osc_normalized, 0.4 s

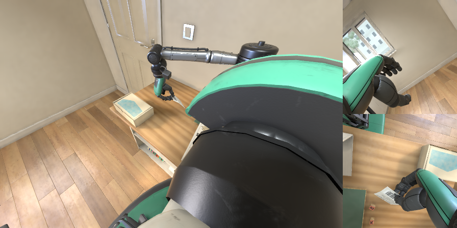R 344 -440 1017, -35 -62 -70, 34 61 -71, 0, tips 15 41 123, 23 53 124, 6 53 125, -10 43 56, -22 42 51. L 516 252 953, 64 -7 -77, -76 10 -64, 62, tips 15 -9 124, 21 -85 125, 4 -85 126, -12 -86 121, -28 -88 110. Base. Head -52 47. Camera 65 -63 1401, 39 -54 -75, -79 -62 3

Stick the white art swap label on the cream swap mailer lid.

[0.311, 0.528, -0.017, -0.011, -0.004, 0.581, 1.00, 0.000, 0.000, 0.000, 0.000, 0.000, 0.000, 0.000, 0.000, 0.000, 0.000, 0.000, 0.000, 0.000, 0.000, 0.000, 0.000, 0.000, 0.000, 0.000, 0.000, 0.000, -0.28, 0.000, 0.000, 0.000, 0.000, 0.000, 0.000, 0.000, 0.000, 0.000, 0.000, 0.000, 0.000, 0.000, 0.000, 0.000, 0.000, 0.000, 0.000, 0.000, 0.000]
